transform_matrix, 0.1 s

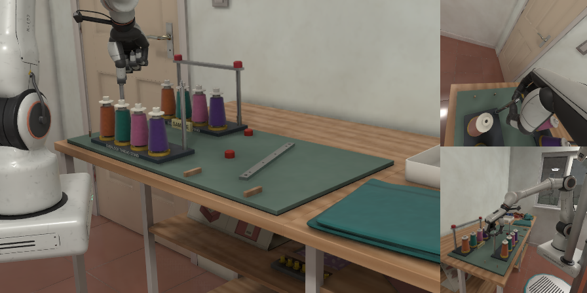R 273 553 167, -1 -1 -100, 12 99 -1, 0, tips 23 52 154, 26 81 156, 9 63 90, -14 59 80, -31 59 73. Base. Camera 281 -1173 466, 15 95 -28, 99 -17 -3
matrix: -0.993 0.116 -0.015 0.273 0.116 0.993 -0.010 0.553 0.014 -0.012 -1.000 0.167; gripper: 0.000; thumb: 0.023 0.052 0.154; index: 0.026 0.081 0.156; middle: 0.009 0.063 0.090; ring: -0.014 0.059 0.080; little: -0.031 0.059 0.073
base: 0.000 0.000 0.000

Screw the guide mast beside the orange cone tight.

matrix: -0.956 0.295 0.002 0.273 0.295 0.956 -0.003 0.552 -0.002 -0.002 -1.000 0.168; thumb: 0.025 0.056 0.152; index: 0.027 0.077 0.155; middle: 0.009 0.064 0.090; ring: -0.014 0.061 0.079; little: -0.031 0.059 0.072
